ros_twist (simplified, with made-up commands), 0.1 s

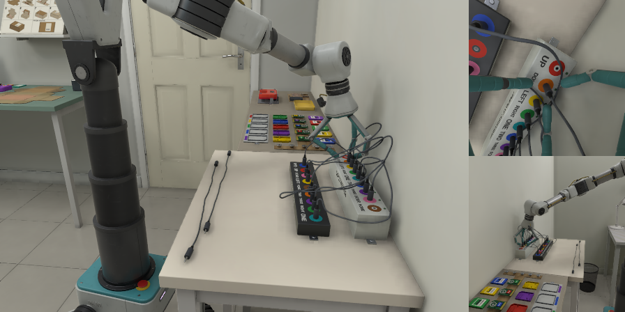R 706 94 60, 26 4 -97, 95 15 26, 47, tips 0 -30 167, 26 15 167, -26 15 168. Base. Camera 611 -817 426, -24 90 -38, 97 25 0

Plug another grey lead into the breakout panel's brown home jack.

twist: {linear: {x: -0.029, y: 0.010, z: 0.162}, angular: {x: 0.00, y: 0.00, z: 0.00}}
gripper: {position: 0.047}
thumb: {thumb_x: 0.000, thumb_y: 0.000, thumb_z: 0.000}
index: {index_x: 0.000, index_y: 0.000, index_z: 0.000}
middle: {middle_x: 0.000, middle_y: 0.000, middle_z: 0.000}
cmd_vel: {linear: {x: 0.000, y: 0.000}, angular: {z: 0.00}}
